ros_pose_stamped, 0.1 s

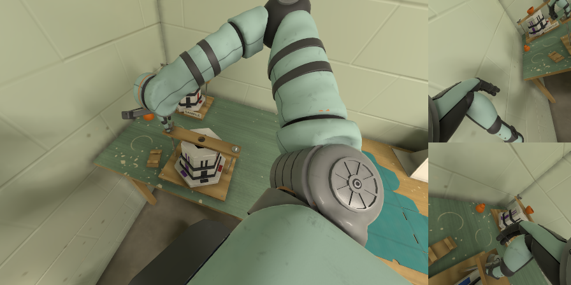R 479 -195 207, -1 0 -100, 86 -51 0, 48, tips 7 8 104, 17 68 105, 4 68 105. L 421 264 323, 0 0 -100, -94 33 0, 81, tips 13 11 103, 18 -88 105, 3 -90 105. Base. Head -42 46. Camera 124 -54 568, 41 -47 -78, -66 -74 10
right_pose: {position: {x: 0.4785, y: -0.1946, z: 0.2070}, orientation: {x: -0.870, y: -0.494, z: 0.003, w: 0.001}}
right_gripper: {position: 0.0476}
right_thumb: {thumb_x: 0.0066, thumb_y: 0.0079, thumb_z: 0.1038}
right_index: {index_x: 0.0173, index_y: 0.0680, index_z: 0.1051}
right_middle: {middle_x: 0.0036, middle_y: 0.0683, middle_z: 0.1053}
left_pose: {position: {x: 0.4209, y: 0.2637, z: 0.3228}, orientation: {x: -0.577, y: 0.817, z: -0.001, w: 0.002}}
left_gripper: {position: 0.0806}
left_thumb: {thumb_x: 0.0127, thumb_y: 0.0108, thumb_z: 0.1028}
left_index: {index_x: 0.0176, index_y: -0.0879, index_z: 0.1046}
left_middle: {middle_x: 0.0033, middle_y: -0.0897, middle_z: 0.1054}
base: {forward: 0.0000, left: 0.0000, turn_left: 0.000}
head: {pan: -0.735, tilt: 0.798}

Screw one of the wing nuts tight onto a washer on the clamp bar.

right_pose: {position: {x: 0.4898, y: -0.1934, z: 0.2066}, orientation: {x: -0.870, y: -0.493, z: 0.001, w: 0.000}}
right_gripper: {position: 0.0481}
right_thumb: {thumb_x: 0.0142, thumb_y: 0.0075, thumb_z: 0.1038}
right_index: {index_x: 0.0172, index_y: 0.0677, index_z: 0.1050}
right_middle: {middle_x: 0.0037, middle_y: 0.0684, middle_z: 0.1052}
left_pose: {position: {x: 0.4211, y: 0.2636, z: 0.3227}, orientation: {x: -0.577, y: 0.817, z: 0.000, w: 0.001}}
left_gripper: {position: 0.0803}
left_index: {index_x: 0.0177, index_y: -0.0891, index_z: 0.1046}
left_middle: {middle_x: 0.0034, middle_y: -0.0901, middle_z: 0.1049}
base: {forward: 0.0001, left: 0.0000, turn_left: 0.000}
